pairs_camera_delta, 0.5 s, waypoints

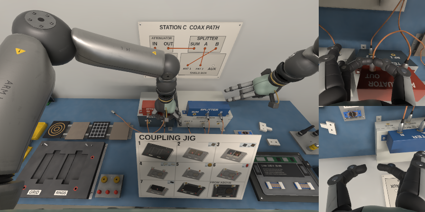R 407 -43 582, 1 33 94, -100 -2 1, 22, tips 0 -20 129, 23 99 133, 0 19 131, -23 103 129. L 25 65 635, 0 65 76, -100 -4 3, 0, tips 0 11 131, 23 -78 145, 0 -5 133, -23 -78 145. Base. Head 0 49. Camera 648, 0 -66 -75

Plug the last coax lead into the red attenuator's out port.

R: position x=+0 y=+0 z=+2 rotation rx=-0.1 ry=+0.0 rz=+0.0 grip=-1 thumb thumb_x=+0 thumb_y=+0 thumb_z=+0 index index_x=+0 index_y=+4 index_z=-3 middle middle_x=+0 middle_y=+1 middle_z=+0 ring ring_x=+0 ring_y=+0 ring_z=+0 | L: position x=+0 y=-1 z=-1 rotation rx=+1.2 ry=+0.0 rz=-0.3 thumb thumb_x=+0 thumb_y=-23 thumb_z=-20 index index_x=+0 index_y=+0 index_z=+0 middle middle_x=+0 middle_y=+34 middle_z=-34 ring ring_x=+0 ring_y=+1 ring_z=+0 | base forward=+1 left=+0 turn_left=+0.0
